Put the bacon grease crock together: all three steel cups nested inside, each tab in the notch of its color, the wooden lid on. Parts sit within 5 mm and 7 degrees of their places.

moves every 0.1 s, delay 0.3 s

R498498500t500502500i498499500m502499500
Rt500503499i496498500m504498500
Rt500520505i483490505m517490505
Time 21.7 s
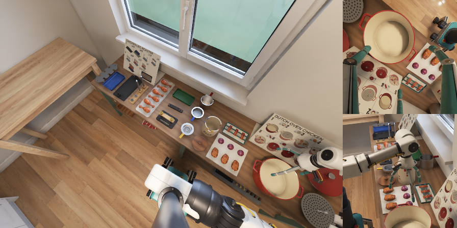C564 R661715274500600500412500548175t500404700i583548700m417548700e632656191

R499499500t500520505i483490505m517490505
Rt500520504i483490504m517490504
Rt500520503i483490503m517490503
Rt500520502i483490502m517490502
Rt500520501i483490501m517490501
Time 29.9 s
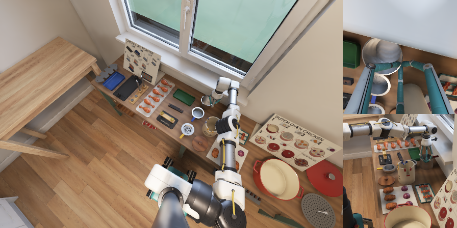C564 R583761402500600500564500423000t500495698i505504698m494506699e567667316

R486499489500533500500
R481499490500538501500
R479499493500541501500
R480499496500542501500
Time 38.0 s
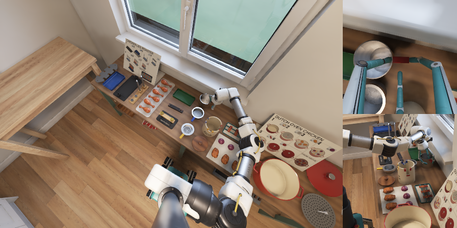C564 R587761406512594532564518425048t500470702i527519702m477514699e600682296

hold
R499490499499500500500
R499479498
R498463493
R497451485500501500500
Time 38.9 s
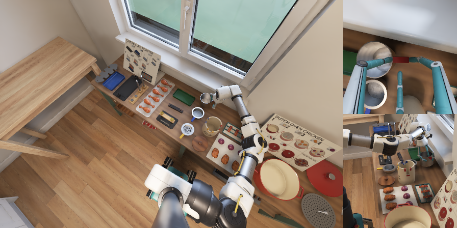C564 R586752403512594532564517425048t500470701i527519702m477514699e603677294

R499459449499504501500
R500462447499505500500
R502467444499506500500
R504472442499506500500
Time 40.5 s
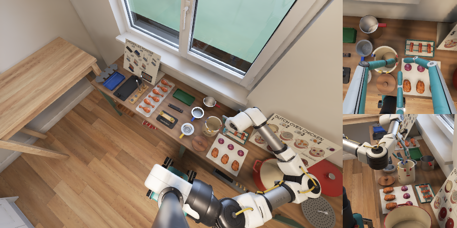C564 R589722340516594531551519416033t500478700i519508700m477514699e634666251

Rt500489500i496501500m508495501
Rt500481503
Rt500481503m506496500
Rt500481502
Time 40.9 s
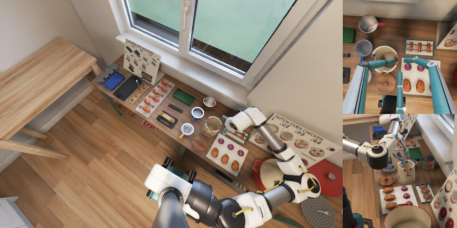C564 R589722340516594530551518416033t500478700i519508700m477514699e634666251

Rt500482500
Rt500484499
R499499499t500486498
Rt500487498
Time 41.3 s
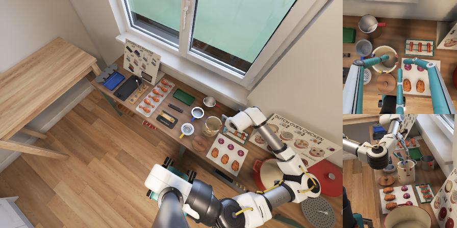C564 R589722340516594530551518416041t500455703i515509700m484509700e634666251

Rt500490498
Rt500494499
hold
hold
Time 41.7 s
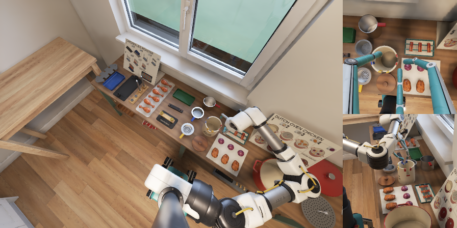C564 R590722339516594530551518416055t500434701i515509700m485509699e634666251

R500505512499498500500
R502512525499496500500
R505520542497493499500
R507525553496489499500
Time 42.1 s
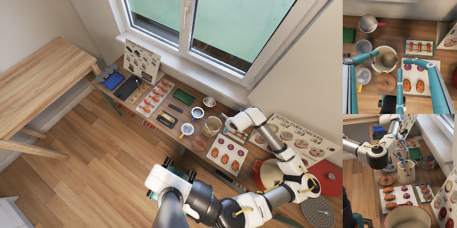C564 R590722340516594530551518416059t500428700i515509700m485509699e634666251

R508528560494485498500
R508530561494482498500
R508530562493480497500
R509530562493480496500
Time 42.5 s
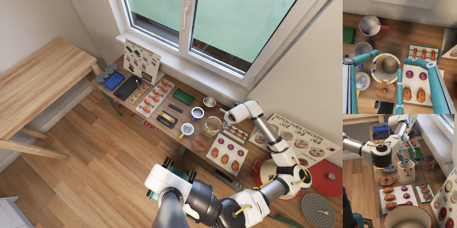C564 R592729354514595527559514420059t500428700i515509700m484509699e631669259

R509529563493482496500
R509528561494485495500
R507524551496490496500
R505519538498494496500
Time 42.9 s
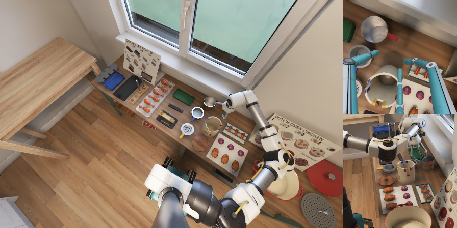C564 R595740375511597520576505435059t500428700i515509700m484509699e622671276

R503511522
hold
R500500502
hold
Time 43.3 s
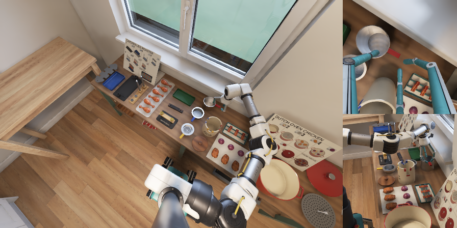C564 R598749391513598515583498444059t500428700i515509700m484509699e608672292

R498499499500500500500
hold
hold
R500507501
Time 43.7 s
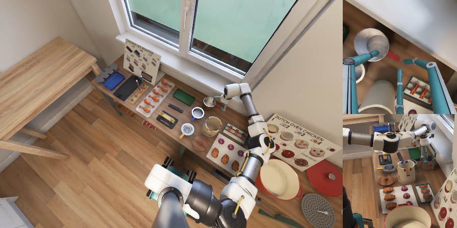C564 R599750393513598516583498445059t500428700i515509700m484509699e606672294

R501514502
R501520503
R501520503
R501517503
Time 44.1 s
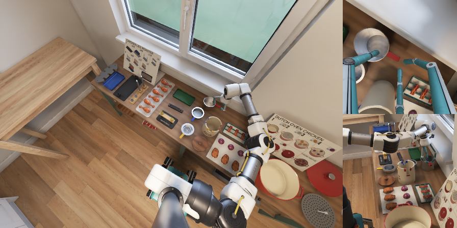C564 R599751393513598516583498445059t500428700i515509700m484509699e606672294

R501514502
R500509501
hold
hold
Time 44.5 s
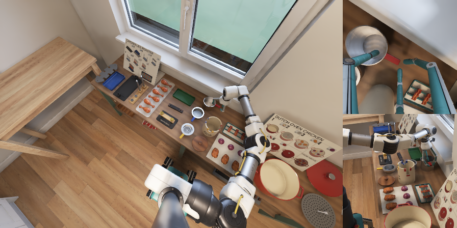C564 R599758394513598515583498445059t500428700i515509700m484509699e603675295

hold
Rt500512500i489493498m508495500
Rt500519501i487492497m512493497
Rt500519501i488493497m512493497
Rt500519499m508495497
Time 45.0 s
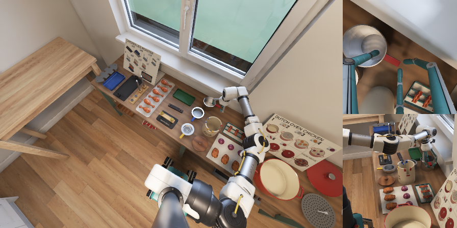C564 R600760395513598516583498445059t500428700i515509700m484509699e603676295

Rt500519499i492495497
Rt500519499i489492495m507496498
Rt500519498i487488493m511490495
Rt500519498i489485493m512487494
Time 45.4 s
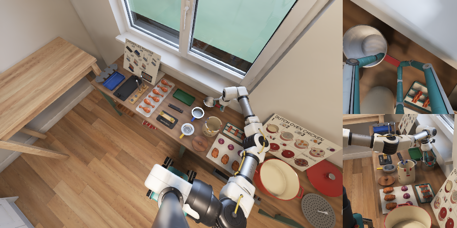C564 R600760395513598516583498445031t500446701i504504698m494504698e603676295

Ri490482493m512485493
Ri491481492m511484493
hold
hold
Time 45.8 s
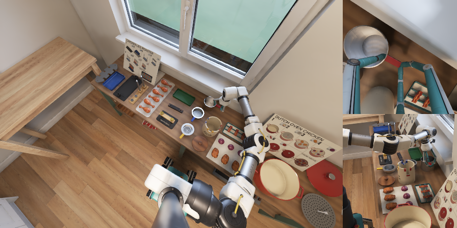C564 R600760395513598516583498445030t500450700i503505698m494506698e603676295

hold
R499489499
R499477497
R499460491
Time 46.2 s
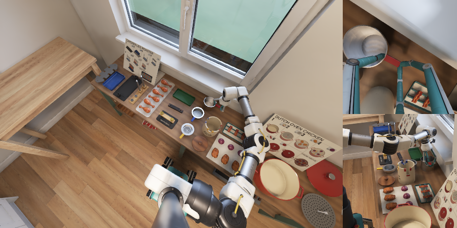C564 R600760395513598516583498445029t500448700i504503698m495503698e603676295

R498449484
R499442475
R498441468500500501500
R498443461
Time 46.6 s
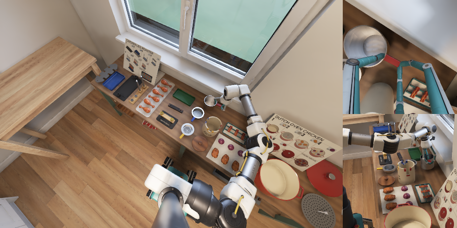C564 R600752393514598516583497445029t500447701i504502697m495502698e605674294

R498447456500499501500
R497453451500499502500e530488463
R497460446e529494459
R496472440500500502500e528498455
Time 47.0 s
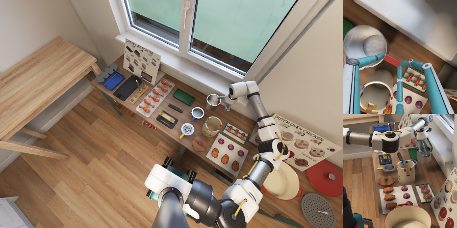C564 R600732382513598517583498445029t500447701i504502697m495502698e615666286

R496484436500499502500
R495494433
R496500435500499502500
R496504445
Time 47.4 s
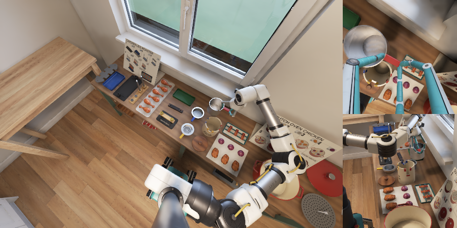C564 R599720363512598518584500446029t500447701i504502697m495502698e626662272

R497506458499499501500
R497504476
hold
hold
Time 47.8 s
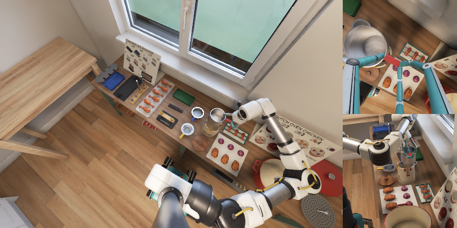C564 R598720343511598519585501447029t500447701i504502697m495502697e633663255

hold
R498499499500500501500
hold
R498500499
